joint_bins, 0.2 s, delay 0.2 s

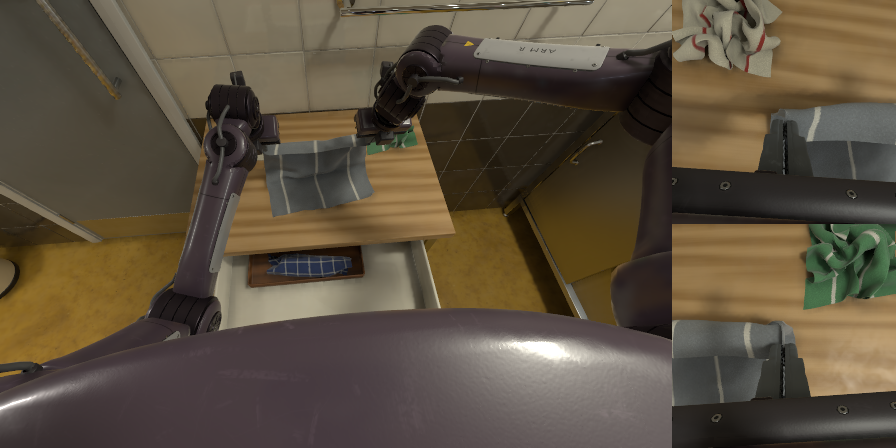R joints 95 37 -107 90 -55 -15 137, 623 -149 280, 45 9 -89, 8 -100 -6, 2. L joints 25 1 -19 92 11 -91 8, 625 120 278, 44 0 -90, -1 -100 0, 2. Torso joints 768. Base. Camera 121 -8 785, 47 -5 -88, -11 -99 0

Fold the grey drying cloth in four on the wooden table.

125 123 128 117 130 132 123 7 133 125 131 116 127 132 127 7 128 128 128 128
